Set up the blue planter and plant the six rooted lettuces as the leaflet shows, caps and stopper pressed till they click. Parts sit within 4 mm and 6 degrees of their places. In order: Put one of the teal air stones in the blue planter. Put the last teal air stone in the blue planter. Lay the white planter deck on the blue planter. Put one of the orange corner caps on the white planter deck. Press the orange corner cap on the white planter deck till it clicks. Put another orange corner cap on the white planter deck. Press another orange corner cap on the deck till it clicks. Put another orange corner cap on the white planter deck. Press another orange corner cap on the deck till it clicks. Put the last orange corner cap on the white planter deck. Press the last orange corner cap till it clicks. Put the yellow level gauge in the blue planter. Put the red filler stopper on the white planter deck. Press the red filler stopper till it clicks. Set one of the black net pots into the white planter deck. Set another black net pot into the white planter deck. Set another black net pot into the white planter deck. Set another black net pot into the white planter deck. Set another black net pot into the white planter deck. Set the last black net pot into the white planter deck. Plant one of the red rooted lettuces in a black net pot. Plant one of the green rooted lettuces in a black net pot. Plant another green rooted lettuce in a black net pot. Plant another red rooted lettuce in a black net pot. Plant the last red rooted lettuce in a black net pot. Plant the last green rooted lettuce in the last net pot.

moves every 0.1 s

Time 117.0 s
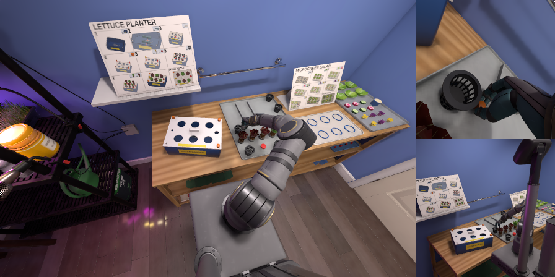C555 R568684406500600500483500598011t513527605i520549605m506551606e578590319 E487555

R500484500
R498467500
R493450498e499469485
R486444495500498500500
R475445490500496500500
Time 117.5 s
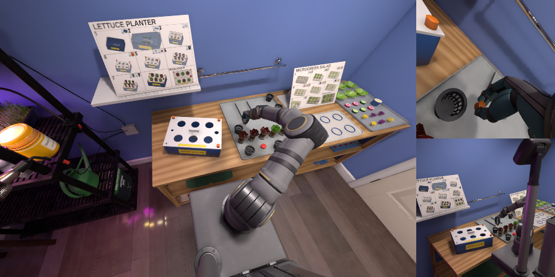C555 R565666405501600500482500598011t513527605i520549605m506551606e578580314 E487555

R464451486500495500500
R453462482499493500500
R447473480499492500500
R442484478499491501500
R441490478500491501500
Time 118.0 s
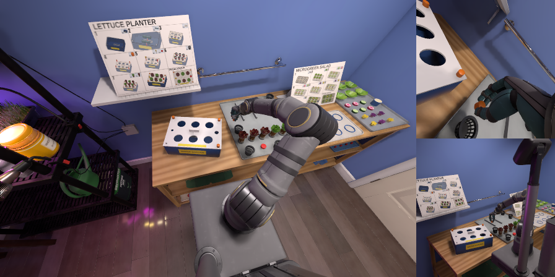C555 R543652396500600500470500595011t513527605i520549605m506551606e569564308 E487555

R439494477500491500500
R440495477500491500500
R439496477499491500500
R441496477499491500500
R440495478499491500500
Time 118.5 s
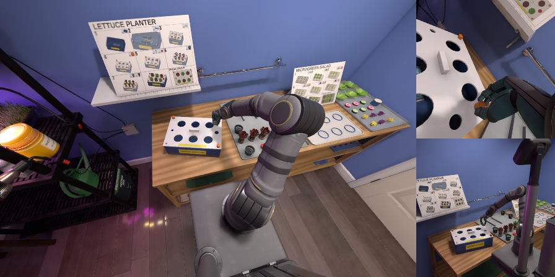C555 R515650386501600500457500590011t513527605i520549605m506551606e555556306 E487555

R440495477500491501500
R440495477500491501500t502512496i499495499m499494497
R441496477500491500500
R440496477500491500500
R440496477500491500500e473498500
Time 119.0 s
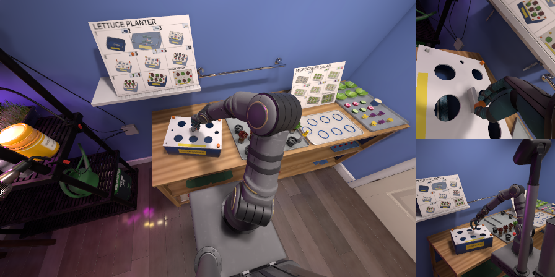C555 R487648375501600500444500583010t514527604i520550606m505551605e540552305 E487555

R440495478500491501500e475500501
R441495478500491501500e475502501
R440495477500491500500e473503501
R441496477500491500500
R442502478500492500500
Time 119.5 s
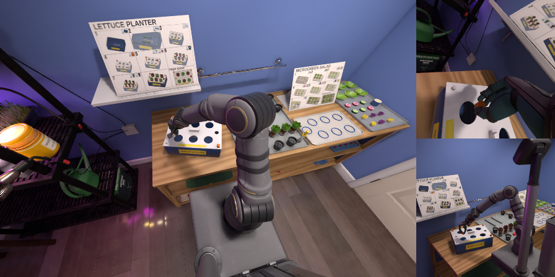C555 R459646364501600500433500574010t514527604i520550606m505551605e528553305 E487555

R447510480500492501500
R463520486500494500500
R481525493t500511496i498494497
R495519498
R499509499500500501500
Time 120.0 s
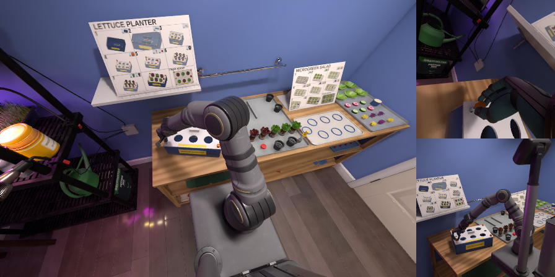C555 R446654359501600500429501570011t513527604i520550605m505551605e516558307 E487555

R501502500
hold
hold
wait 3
Rt499511497i500494499
R502499501
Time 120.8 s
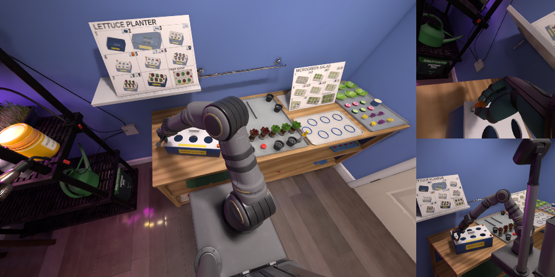C555 R446655359500600500428500570011t513527604i520550605m505551605e516558307 E487555

hold
hold
hold
R500502499500500502500t501512496i498496498
R501506498499500504500
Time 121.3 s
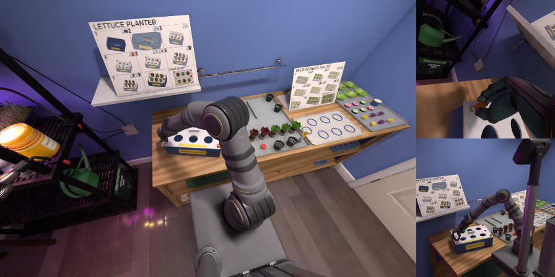C555 R446655359500600500429500570010t512526604i520548606m505551605e516558307 E487555

R501509498
R501511499
hold
R501504500
Rt502511497i499494498
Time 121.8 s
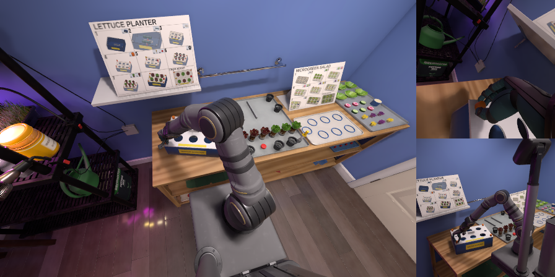C555 R446658359497600499428498570011t512527604i520550605m505551605e513559307 E487555

hold
hold
hold
hold
Rt500506499i500497500m500497499
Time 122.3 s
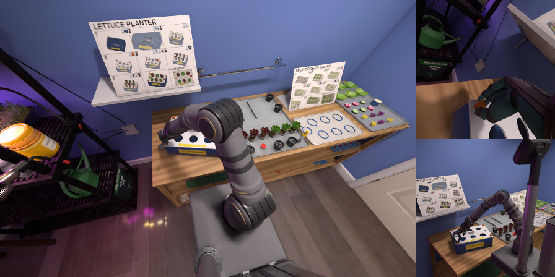C555 R446659359497600499429498570011t513527604i520550605m505551605e513559307 E487555

Rt499500500i500499500m500499500
Rt500499500i500501500m500501500
Rt500498500i499502500m500502500
Rt500498500i499502500m500502500
Rt500497500i500503500m500503500
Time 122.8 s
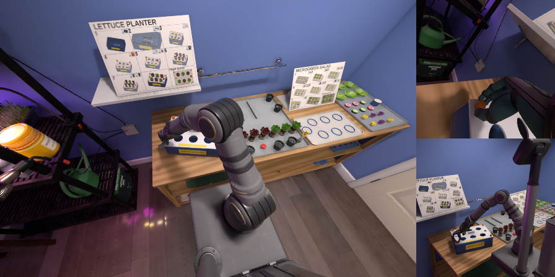C555 R446659359497600499429498570016t513524605i520552606m505554606e513559307 E487555

Ri500504499m500503500
Ri500503499
Ri500503500
Ri500502500
R501495500500500499500
R502488500501500497500
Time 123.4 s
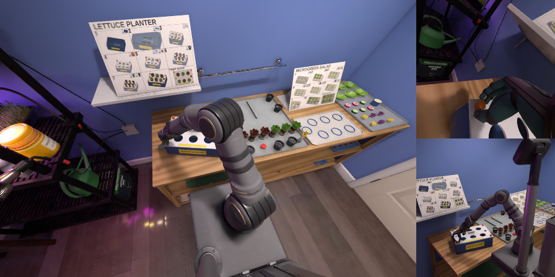C555 R446658358497600499428499570021t512522604i520557605m505556606e513559307 E487555

R502485500501500497500t500505500i500495500m500494499
R502490500
Rt500505500i500495500m500494500
Rt500505500i500495500m500495500
Rt500504500i500495500m500495500
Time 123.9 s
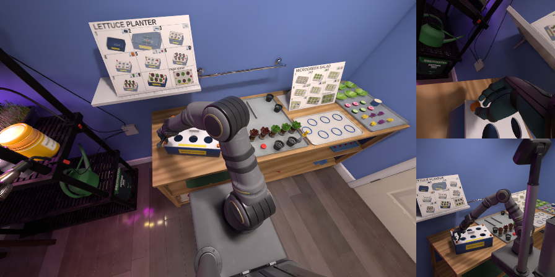C555 R447655358500600500428500570010t513528605i520551605m505549605e516557306 E487555

Rt500505500i500495500m500495500
Rt500505500i500494500m500495500
Rt500505500i500494500m500495500
R500502500t500505500
R500506501t500506498i499496498m500497498
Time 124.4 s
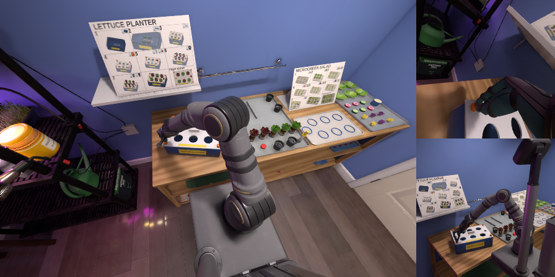C555 R447655358500600500429500570000t513534605i520543606m505542606e516557307 E487555

R501509501t501515494i498492497m500493496
R501511501
R502512500t501507498i499496499m500497499
Rt500503499i500499500m499498500
Rt501506498i499498499m499497499
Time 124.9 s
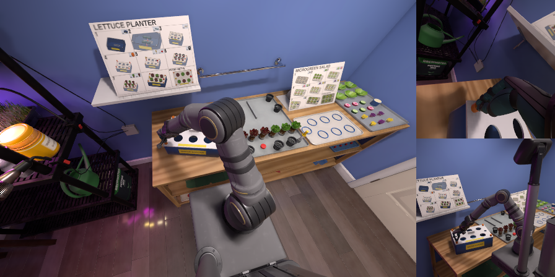C555 R446656359499600501428498570000t513535605i520540605m506541604e513558306 E487555

hold
hold
R503503500
R504495500
R511486502499503499500t501508497i499497499
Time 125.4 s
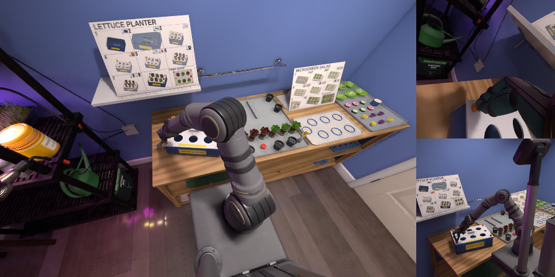C555 R447656359500600500429500570000t513536604i520542605m506541605e515558306 E487555

R520478505500506500500
R537482508500511500500t500502499i500501500m500503500
R551492511500515500500t500490501i501511501m500511501
R561499514499519499500t500483500i501517500m500514500
R563500514499520499500t500483500i500516500m500515500
